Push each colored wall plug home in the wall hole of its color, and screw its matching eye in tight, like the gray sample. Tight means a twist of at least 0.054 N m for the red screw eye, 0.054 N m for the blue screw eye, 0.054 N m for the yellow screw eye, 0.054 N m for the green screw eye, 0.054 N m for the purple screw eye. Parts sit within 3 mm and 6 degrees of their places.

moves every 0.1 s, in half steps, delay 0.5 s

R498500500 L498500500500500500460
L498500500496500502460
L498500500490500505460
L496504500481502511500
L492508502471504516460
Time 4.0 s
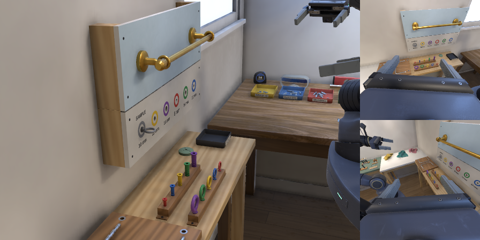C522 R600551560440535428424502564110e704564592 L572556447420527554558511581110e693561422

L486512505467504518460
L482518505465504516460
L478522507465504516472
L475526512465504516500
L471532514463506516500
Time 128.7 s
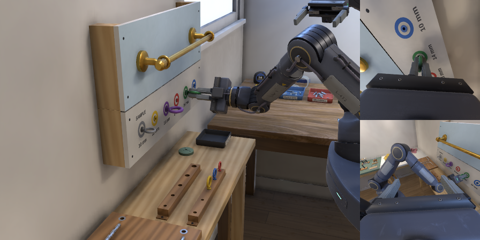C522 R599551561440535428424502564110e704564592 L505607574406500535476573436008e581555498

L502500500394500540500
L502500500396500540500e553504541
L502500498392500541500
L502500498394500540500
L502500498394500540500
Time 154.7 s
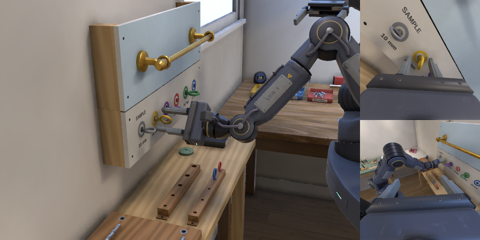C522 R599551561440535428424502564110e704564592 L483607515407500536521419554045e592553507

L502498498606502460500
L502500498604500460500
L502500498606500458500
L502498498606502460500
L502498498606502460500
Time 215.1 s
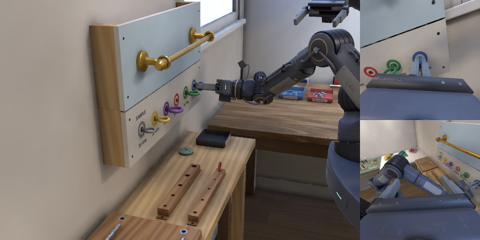C522 R599551561440535428424502564110e704564592 L511607594407500536531547583005e598561518

L502498500447502521500
L502500500473500512500
hold
hold
L502500498496502500519
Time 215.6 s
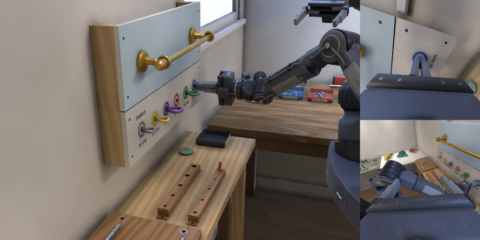C522 R599551561440535428424502564110e704564592 L511607594407500536504599511005e607562523

hold
hold
L502498498
hold
hold
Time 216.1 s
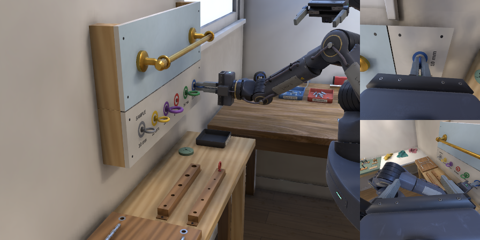C522 R599551561440535428424502564110e704564592 L511607594407500536498600495005e609563524

hold
hold
L500498498
L500498496
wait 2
L500498498
hold
L504500496
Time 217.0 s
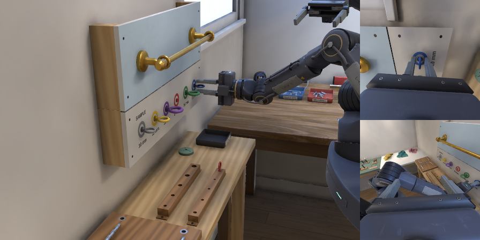C522 R599551561440535428424502564110e704564592 L511607594407500536497600493024e609562524

L517500491
L531498486500502498500e526482494
L539500486497512488500
L541506483495520478500
L541510477492524472500
L536514474494524472500
L530516470496524470500
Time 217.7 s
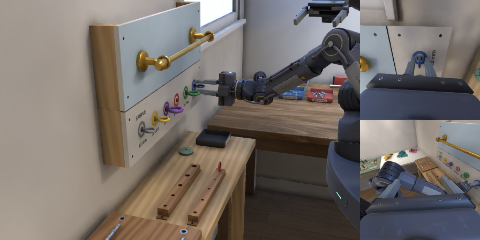C522 R599551561440535428424502564110e704564592 L513607593407500536498600493024e609562524

L526518464496524468500
L524518459496522468500
L521522455496520468500
L517524453498518466500
L513526447498516464500
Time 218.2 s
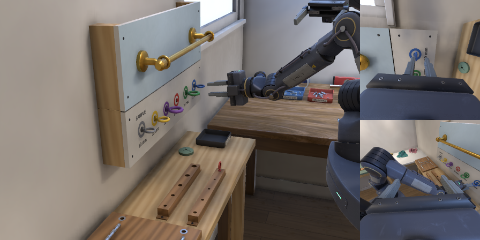C522 R599551561440535428424502564110e704564592 L523609589416518551514598488024e611548513

L508528441496512464500
L506530438494508464500
L504534436492506462500
L498536434490502463500
L494538432486498465500
